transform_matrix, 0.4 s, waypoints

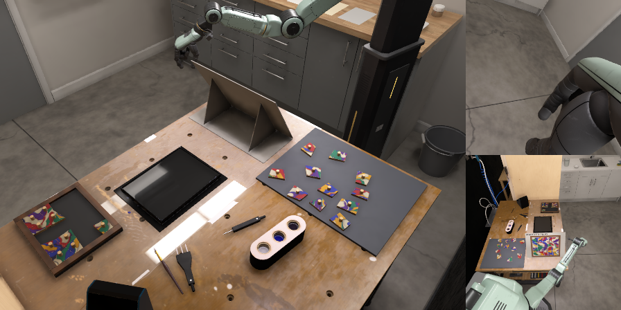R 410 703 143, 0 0 -100, 55 83 0, 17, tips 20 31 149, 21 81 151, 8 53 89, -13 48 80. Base. Camera -953 1369 1027, 60 -40 -69, -56 -83 0
matrix: -0.834 0.552 0.002 0.410 0.552 0.834 0.000 0.703 -0.002 0.001 -1.000 0.143; gripper: 0.017; thumb: 0.020 0.031 0.149; index: 0.021 0.081 0.151; middle: 0.008 0.053 0.089; ring: -0.013 0.048 0.080
base: 0.000 0.000 0.000

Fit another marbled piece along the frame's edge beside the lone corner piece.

matrix: -0.884 0.468 0.001 0.292 0.468 0.884 0.004 0.696 0.001 0.004 -1.000 0.249; thumb: 0.019 0.030 0.149; index: 0.020 0.081 0.151; ring: -0.013 0.048 0.079
